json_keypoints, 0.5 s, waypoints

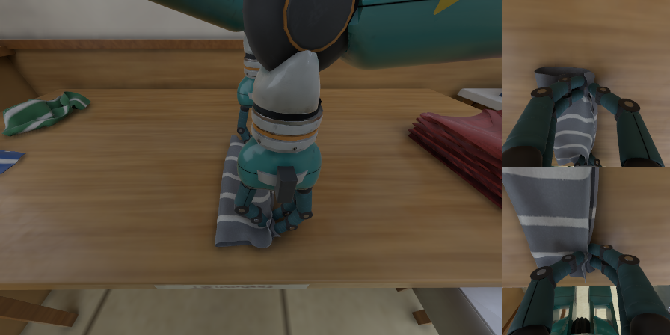R 331 -30 818, -1 1 -100, 3 -100 -1, 5, tips 0 -12 145, 12 10 147, -12 12 147. L 549 -18 819, -1 -1 -100, 0 -100 1, 6, tips 0 12 147, 12 -11 147, -12 -11 147. Base. Head 0 42. Camera 191 0 1051, 74 0 -67, 0 -100 0
{"right": {"points": [331.8, -30.5, 938.3, 330.7, -17.2, 818.4, 331.4, -42.5, 818.3], "thumb": [0.0, -11.6, 145.4], "index": [11.5, 9.7, 147.1], "middle": [-11.5, 12.0, 146.9]}, "left": {"points": [550.2, -17.3, 939.4, 549.1, -30.8, 819.5, 549.0, -5.0, 819.3], "thumb": [0.0, 11.8, 147.1], "index": [11.5, -11.1, 146.7], "middle": [-11.5, -11.3, 147.3]}, "base": [0.0, 0.0, 0.000], "head": [-0.002, 0.735]}

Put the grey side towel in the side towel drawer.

{"right": {"points": [332.4, -30.5, 936.0, 330.9, -20.4, 816.0, 331.5, -40.4, 816.0], "thumb": [0.0, -10.9, 145.0], "index": [11.5, 5.0, 146.6], "middle": [-11.5, 2.2, 146.7]}, "left": {"points": [551.2, -16.5, 937.8, 549.9, -27.1, 817.8, 549.9, -7.1, 817.7], "thumb": [0.0, 7.6, 144.8], "index": [11.5, -4.2, 146.9], "middle": [-11.5, -6.1, 146.0]}, "base": [-0.2, -0.2, 0.000]}
